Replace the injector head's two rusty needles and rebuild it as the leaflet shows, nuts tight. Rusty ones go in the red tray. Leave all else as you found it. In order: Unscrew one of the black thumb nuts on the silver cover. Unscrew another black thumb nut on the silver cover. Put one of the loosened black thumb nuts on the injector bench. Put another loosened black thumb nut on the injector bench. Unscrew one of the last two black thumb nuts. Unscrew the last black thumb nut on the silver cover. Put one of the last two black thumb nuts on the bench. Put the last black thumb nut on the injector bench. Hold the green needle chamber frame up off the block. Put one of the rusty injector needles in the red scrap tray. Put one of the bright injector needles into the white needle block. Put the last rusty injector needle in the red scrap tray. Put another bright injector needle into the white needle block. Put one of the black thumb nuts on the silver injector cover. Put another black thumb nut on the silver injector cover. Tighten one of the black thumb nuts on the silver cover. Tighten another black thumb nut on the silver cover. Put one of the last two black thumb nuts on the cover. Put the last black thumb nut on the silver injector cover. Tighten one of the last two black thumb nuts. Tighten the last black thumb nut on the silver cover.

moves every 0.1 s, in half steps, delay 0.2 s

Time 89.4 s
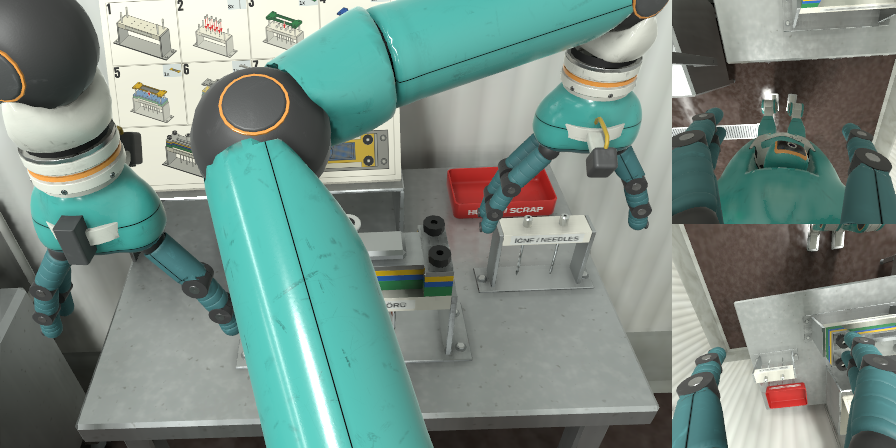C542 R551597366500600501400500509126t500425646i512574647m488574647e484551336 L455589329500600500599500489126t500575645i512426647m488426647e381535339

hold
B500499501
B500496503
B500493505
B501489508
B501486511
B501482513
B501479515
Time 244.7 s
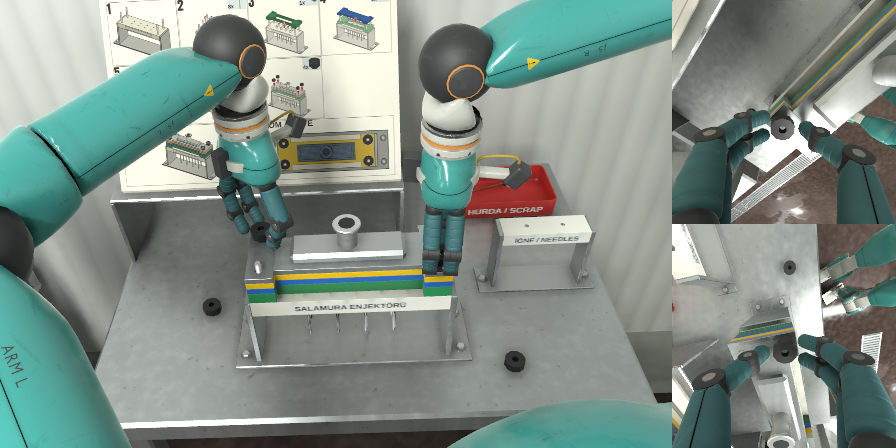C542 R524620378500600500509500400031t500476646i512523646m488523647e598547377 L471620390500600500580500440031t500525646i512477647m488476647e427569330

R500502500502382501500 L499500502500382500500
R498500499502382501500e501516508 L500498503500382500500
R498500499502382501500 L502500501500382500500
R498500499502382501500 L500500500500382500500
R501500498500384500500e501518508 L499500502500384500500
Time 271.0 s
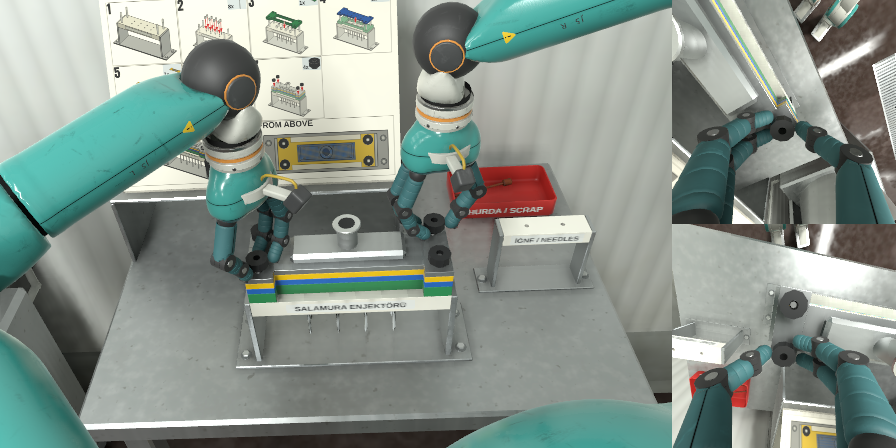C542 R524619390500600500403500476027t500477645i512520646m488522646e591535370 L470620376500600500447500415028t500523645i512478646m488478647e418577325

R500500503500418500500 L500500500500414500500
R502502504500394500500i500501500 L502498501500390500500
R499500502502388501500 L503498500500386500500
R498500499502388501500 L500500500500386500500
R500500500500388500500e505520512 L500500500500386500500
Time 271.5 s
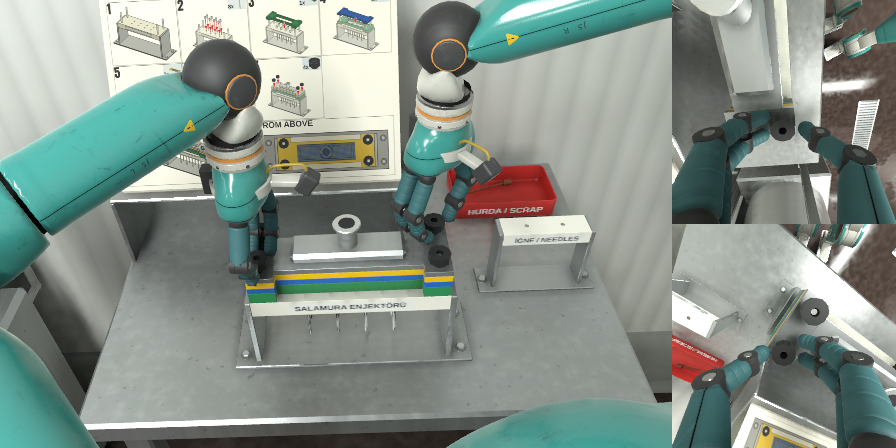C542 R524619390500600500436500423030t500475646i512523647m488523647e595543375 L471620377500600500508500400031t500524645i512476646m488476647e419575325

R500500503500386500500 L502500501502384501500
R499500502500388500500 L502500501502384501500e501482496
R500500500500390500500 L500500500500386500500
R498500499502388501500e503516508 L499498502501384498500
R498500499502386501500m500501500 L499498502501384498500
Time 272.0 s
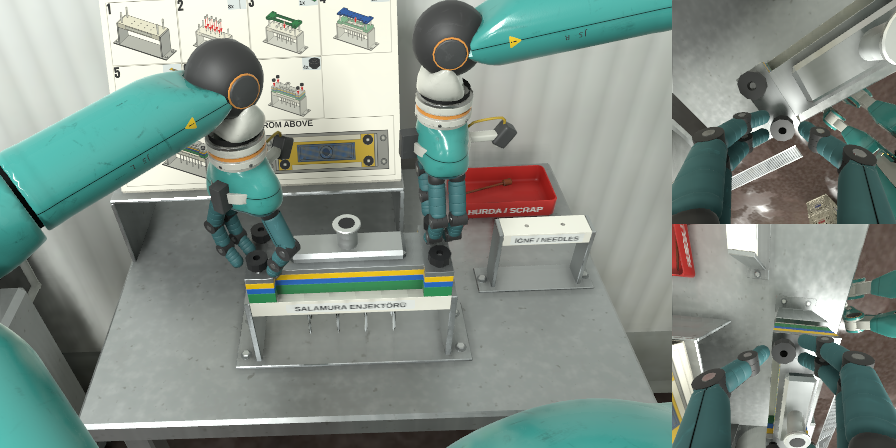C542 R524619390500600500536500407031t500475646i512523647m488523647e597549378 L471620377500600500592500461031t500524645i512476646m488476647e419571324

R498500499502386501500 L500500500500384500500
R500500500500388500500e503516508 L500500500500384500500e504484498
R500500500500388500500 L500500503500386500500
R501500498500388500500 L499500502500386500500
R501502498502388501500e503514505 L499500502500384500500
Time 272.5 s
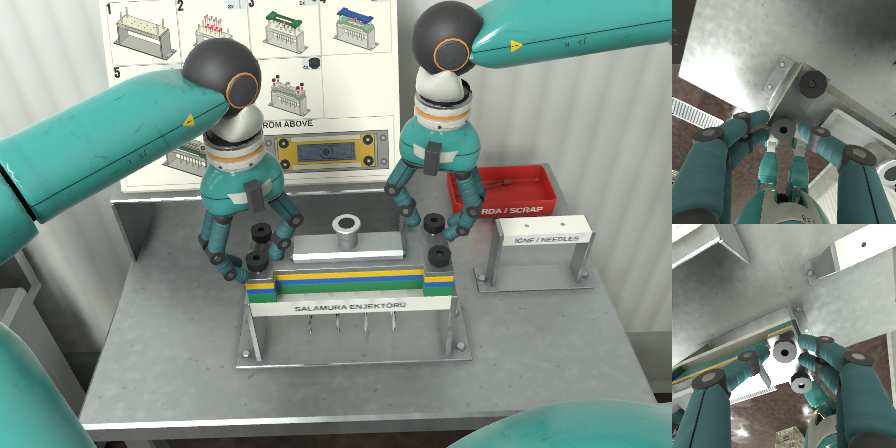C542 R523619390500600500599500487031t500475646i512523647m488524647e598553381 L471619377500600500576500564031t500524645i512476646m488476647e419568323

R502500501502388501500 L500498500500384500500e505480497
R500498500500386500500 L498500499500384500500
R501500498500386500500 L497500500500384500500
R501500498502388501500 L497500500500386500500
R502500501502388501500e502512504 L500498500500386500500e504480495
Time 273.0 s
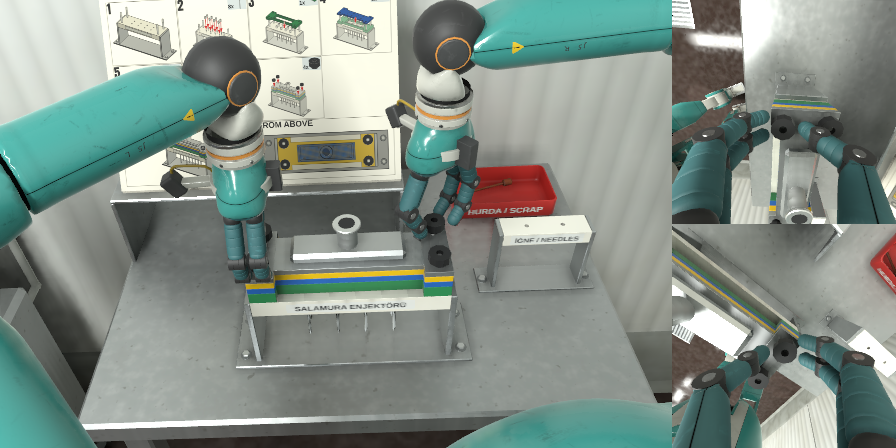C542 R523619390500600500558500581031t500475646i512523647m488524647e598558383 L470619377500600500477500597031t500524645i512476646m488476647e420564322

R502500501500388500500 L501500498500384500500
R500500500500388500500 L498500499500384500500
R502502501500388500500t500503500i500498500m500497500e499512504 L498500499500386500500t500498500i500502500m500503500
R502500501500386500500t500505500i500495500m500494500 L500498500500386500500t500496500i500504500m500506500
R502498501502390501500t500505500 L501500498500388500500t500496500i500504500e506476492
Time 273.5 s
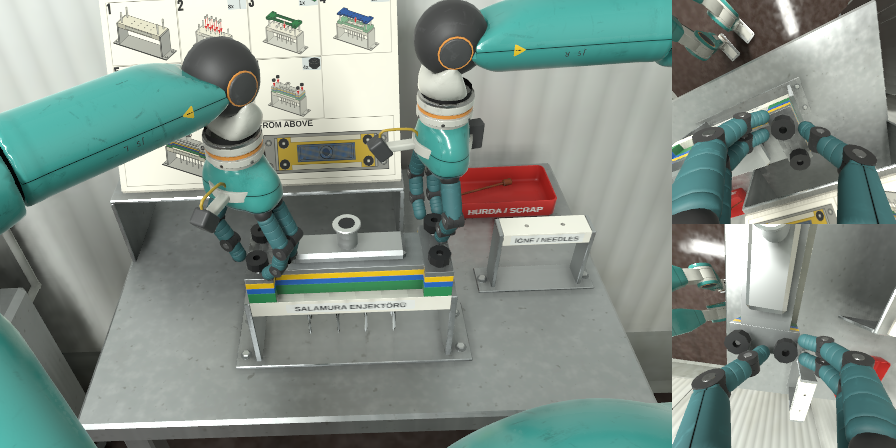C542 R524619390500600500457500590031t500475646i512523647m488524647e599562384 L470619377500600500403500525031t500524645i512476646m488476647e421560321

R500500500502426501500t500505500i500495500m500494500 L501500498500422500500t500496500i500504500m500506500
R500500500500470500500t500505500i500495500m500494500 L500498500500468500500t500496500i500504500m500506500
Rt500501500i500495500m500499500 L497500500500494500500t500498500i500504500m500506500
R500500500500504500500t500503499i500498499m500496499 L498500499500506500500t500501500i500504500m500501499
R500502500500542500500t500512495i500492497m500491496 L500502500500542500500t500494498i500504499m500506498
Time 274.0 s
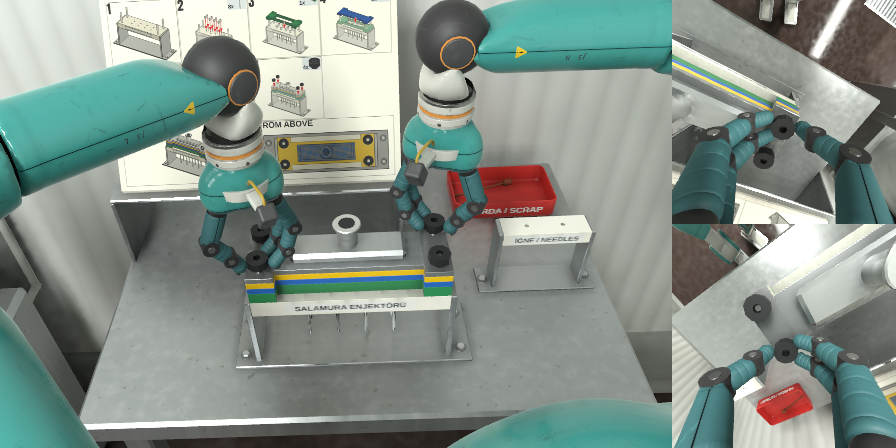C542 R524619390500600500410500544020t500481646i512518647m488518648e599564385 L470619377500600500409500458020t500520646i512481646m488483647e422556320

R500502500500588500500t500519492i500487495m500485494 L500502500500586500500t500486494i500510496m500512495
R498500499498610499500t500515494i500490496m500487495e498480493 L499500502500610500500t500479491i500515494m500517493
R498500499498616499500t500516494i500489496 L500500500500618500500i500515494
R498500499500618500500t500518492i500487495m500486495 L500500500500618500500i500515494m500516493
R500498500500618500500t500520491i500486495m500484494 L500500500500618500500m500517493
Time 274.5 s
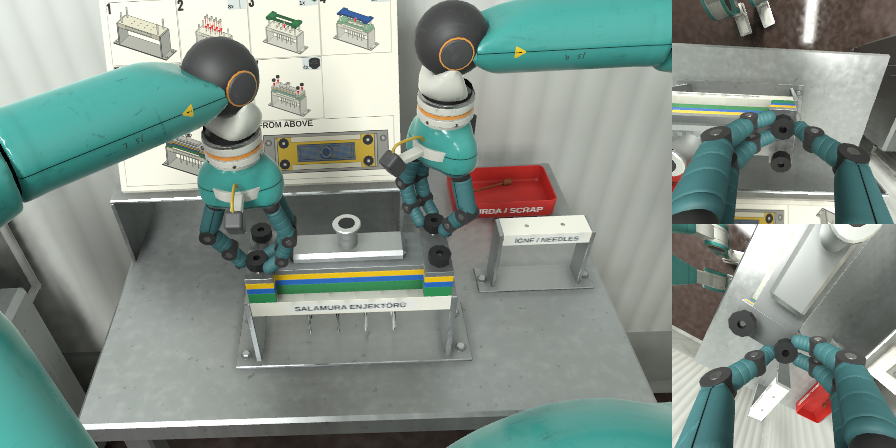C542 R524619390500600500456500590016t500483645i512516646m488516646e599561384 L470619377500600500403500523016t500517644i512483646m488485646e420561321

R499500502500616500500t500521490i500485494e498480493 L500500500500616500500e499510504
R499500502498616499500 L500500500500616500500
R499500502498616499500 L500500500502616501500
R499500502500618500500e495484493 L500500500502618501500
R502498501500618500500 L498500499500616500500
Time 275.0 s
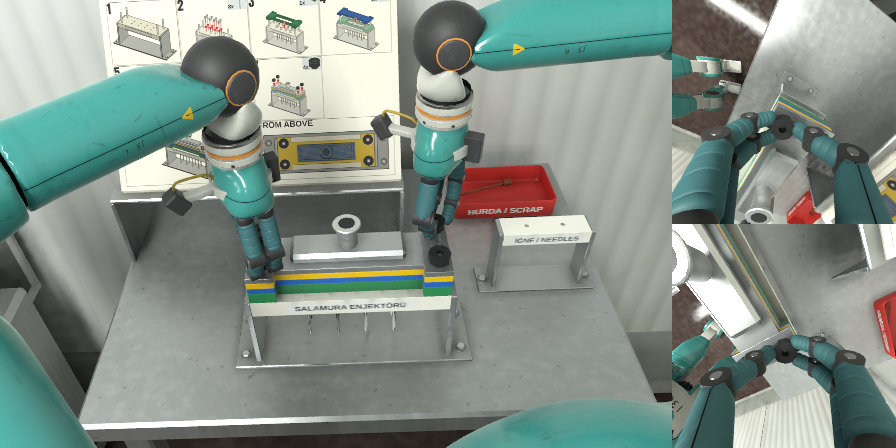C542 R523619390500600500561500579015t500483645i512515646m488515646e598558382 L471619377501600500478500597015t500517645i512484646m488486646e420565322

R502498501500618500500e499482492 L498500499499616502500
R502500501498616499500 L500500500499616502500
R502500501498616499500e495478490 L498500499500616500500e499508502
R502500501498618499500 L498500499501618498500
R502500501500618500500 L498500499500618500500
